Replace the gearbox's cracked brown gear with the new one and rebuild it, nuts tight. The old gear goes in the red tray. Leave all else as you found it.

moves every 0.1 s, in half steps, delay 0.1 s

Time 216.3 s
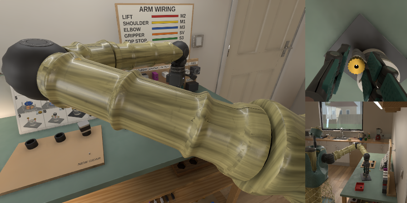C528 R526584409500600500475500403031e448515319

R499498498501396502500
R499498498500396500500
R500500500500394500500
R499500498500396500500
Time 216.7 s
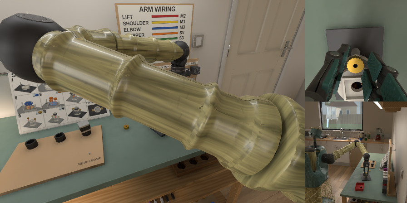C528 R526584409499600500551500414031e451506319

R501498497500396500500
R501498497500396500500e517458497
R500498500501396502500
R500498500501396502500
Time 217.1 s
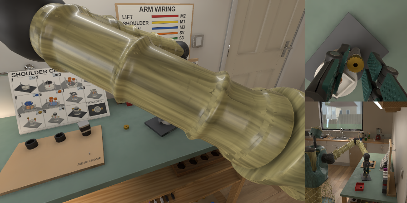C528 R526584409500600499597500476031e455495318

R502498499500396500500
R501498497500394500500
R499498498501390502500
R499500498501390502500
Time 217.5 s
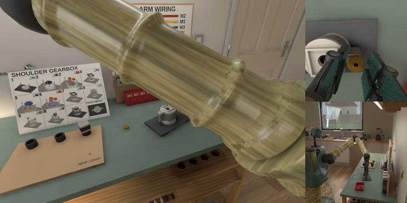C528 R526584409499600499585501553031e462483319

R501498497500390500500
R499498498502390499500
R500498500502398499500
R500498500500418500500
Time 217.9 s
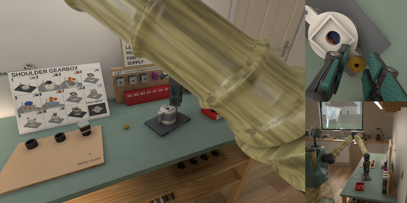C528 R526584409500600500518500598031e471470319

R500498500500452500483
R499500498500506500500
R499500498500554500500
R501500497500586500500
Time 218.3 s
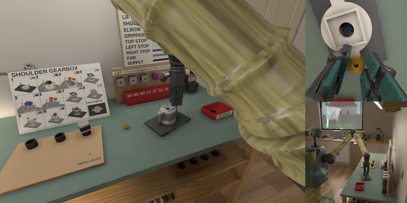C528 R526584409500600500500500600022e471470319

R501500497500604500500
R501500497500610500500
R502500499500612500500
R502500499499612498500
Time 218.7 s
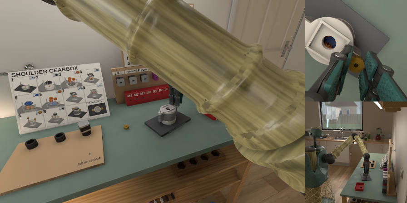C528 R526584409499600500569501572021e461483318

R502500499499610498500
R502500499499608498500
R502500499501606497500
R502498499501604497500
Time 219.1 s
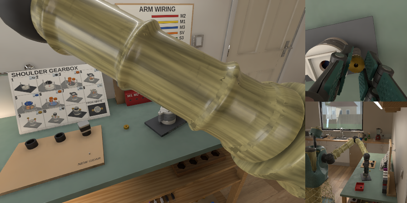C528 R526584409499600500600501498021e455496318

R502498499499604498500
R502498499500604500500
R502498499502604499500
R502498499501604497500
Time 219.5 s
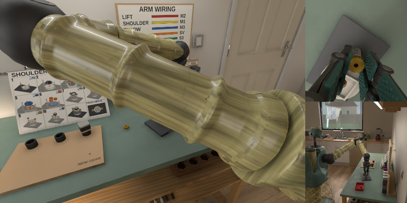C528 R526584409499600500569501428021e450507319

R502498499499606498500
R502498499500606500500
R503498498499604498500
R503498498499604498504
